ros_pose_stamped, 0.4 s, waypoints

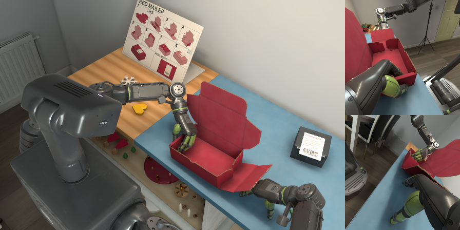R 463 -279 883, 0 16 -99, 2 99 16, 96, tips 15 -12 123, 21 102 126, 5 102 127, -13 107 121, -27 101 104. L 459 70 892, -54 -8 -84, -1 100 -9, 4, tips 14 -33 124, 20 -51 124, 4 -52 125, -13 -52 122, -28 -51 110. Base. Camera -141 -454 1893, 51 47 -72, 68 -74 0
right_pose: {position: {x: 0.4632, y: -0.2792, z: 0.8831}, orientation: {x: -0.008, y: -0.997, z: -0.078, w: 0.003}}
right_gripper: {position: 0.0960}
right_thumb: {thumb_x: 0.0150, thumb_y: -0.0122, thumb_z: 0.1229}
right_index: {index_x: 0.0209, index_y: 0.1016, index_z: 0.1255}
right_middle: {middle_x: 0.0047, middle_y: 0.1023, middle_z: 0.1270}
right_ring: {ring_x: -0.0127, ring_y: 0.1067, ring_z: 0.1213}
right_little: {little_x: -0.0273, little_y: 0.1011, little_z: 0.1040}
left_pose: {position: {x: 0.4587, y: 0.0697, z: 0.8916}, orientation: {x: -0.009, y: -0.958, z: 0.045, w: 0.283}}
left_gripper: {position: 0.0037}
left_thumb: {thumb_x: 0.0143, thumb_y: -0.0327, thumb_z: 0.1239}
left_index: {index_x: 0.0196, index_y: -0.0510, index_z: 0.1245}
left_middle: {middle_x: 0.0042, middle_y: -0.0519, middle_z: 0.1253}
left_ring: {ring_x: -0.0128, ring_y: -0.0522, ring_z: 0.1219}
left_little: {little_x: -0.0284, little_y: -0.0514, little_z: 0.1099}
base: {forward: 0.0000, left: 0.0000, turn_left: 0.000}

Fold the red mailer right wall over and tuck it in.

right_pose: {position: {x: 0.4653, y: -0.2774, z: 0.8870}, orientation: {x: -0.008, y: -0.997, z: -0.082, w: 0.001}}
right_thumb: {thumb_x: 0.0149, thumb_y: -0.0125, thumb_z: 0.1233}
right_index: {index_x: 0.0211, index_y: 0.1057, index_z: 0.1239}
right_middle: {middle_x: 0.0035, middle_y: 0.1080, middle_z: 0.1247}
right_ring: {ring_x: -0.0128, ring_y: 0.1070, ring_z: 0.1216}
right_little: {little_x: -0.0280, little_y: 0.1043, little_z: 0.1018}
left_pose: {position: {x: 0.4534, y: 0.0674, z: 0.8790}, orientation: {x: 0.008, y: -0.954, z: 0.008, w: 0.298}}
left_gripper: {position: 0.0000}
left_thumb: {thumb_x: 0.0164, thumb_y: -0.0626, thumb_z: 0.1109}
left_index: {index_x: 0.0203, index_y: -0.0415, index_z: 0.1203}
left_middle: {middle_x: 0.0044, middle_y: -0.0459, middle_z: 0.1224}
left_ring: {ring_x: -0.0118, ring_y: -0.0490, ring_z: 0.1202}
left_little: {little_x: -0.0270, little_y: -0.0475, little_z: 0.1085}
base: {forward: 0.0000, left: -0.0001, turn_left: 0.000}
